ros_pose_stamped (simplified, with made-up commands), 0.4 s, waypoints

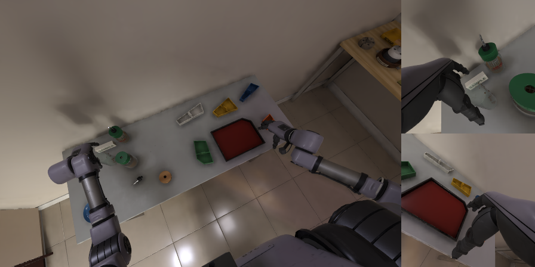R 316 -442 147, 0 0 -100, 100 0 0, 96, tips 15 -12 123, 26 105 124, 5 106 125, -16 106 122, -40 102 103. L 588 349 135, 0 0 -100, -100 0 0, 70, tips 15 12 123, 26 -105 125, 5 -43 76, -11 -40 66, -27 -38 59. Base. Camera 211 -24 895, 33 -15 -93, -43 -90 0
right_pose: {position: {x: 0.3156, y: -0.4424, z: 0.1472}, orientation: {x: -0.707, y: -0.707, z: 0.000, w: 0.000}}
right_gripper: {position: 0.0960}
right_thumb: {thumb_x: 0.0150, thumb_y: -0.0120, thumb_z: 0.1231}
right_index: {index_x: 0.0259, index_y: 0.1054, index_z: 0.1244}
right_middle: {middle_x: 0.0050, middle_y: 0.1063, middle_z: 0.1253}
right_ring: {ring_x: -0.0161, ring_y: 0.1062, ring_z: 0.1217}
right_little: {little_x: -0.0397, little_y: 0.1020, little_z: 0.1032}
left_pose: {position: {x: 0.5877, y: 0.3492, z: 0.1347}, orientation: {x: 0.707, y: -0.707, z: 0.000, w: 0.000}}
left_gripper: {position: 0.0705}
left_thumb: {thumb_x: 0.0153, thumb_y: 0.0116, thumb_z: 0.1232}
left_index: {index_x: 0.0258, index_y: -0.1045, index_z: 0.1245}
left_middle: {middle_x: 0.0050, middle_y: -0.0433, middle_z: 0.0760}
left_ring: {ring_x: -0.0113, ring_y: -0.0400, ring_z: 0.0659}
left_little: {little_x: -0.0271, little_y: -0.0379, little_z: 0.0593}
base: {forward: 0.0000, left: 0.0000, turn_left: 0.000}

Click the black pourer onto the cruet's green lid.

left_pose: {position: {x: 0.5754, y: 0.3459, z: 0.1386}, orientation: {x: 0.719, y: -0.695, z: 0.011, w: 0.006}}
left_gripper: {position: 0.0616}
left_thumb: {thumb_x: 0.0153, thumb_y: 0.0053, thumb_z: 0.1240}
left_index: {index_x: 0.0248, index_y: -0.0936, index_z: 0.1255}
left_middle: {middle_x: 0.0050, middle_y: -0.0433, middle_z: 0.0740}
left_ring: {ring_x: -0.0114, ring_y: -0.0402, ring_z: 0.0655}
left_little: {little_x: -0.0272, little_y: -0.0379, little_z: 0.0593}
base: {forward: 0.0001, left: 0.0002, turn_left: 0.000}
